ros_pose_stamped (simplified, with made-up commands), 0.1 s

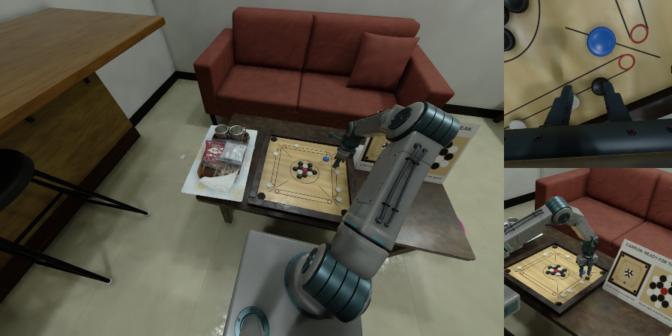R 632 -135 531, -1 0 -100, 92 -40 -1, 38. Base. Camera -6 166 1265, 56 13 -82, 23 -97 0
pose: {position: {x: 0.6322, y: -0.1351, z: 0.5310}, orientation: {x: -0.835, y: -0.550, z: 0.005, w: 0.003}}
gripper: {position: 0.0380}
base: {forward: 0.0000, left: 0.0000, turn_left: 0.000}

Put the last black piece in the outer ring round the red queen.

pose: {position: {x: 0.6438, y: -0.1512, z: 0.5277}, orientation: {x: -0.851, y: -0.525, z: 0.001, w: 0.002}}
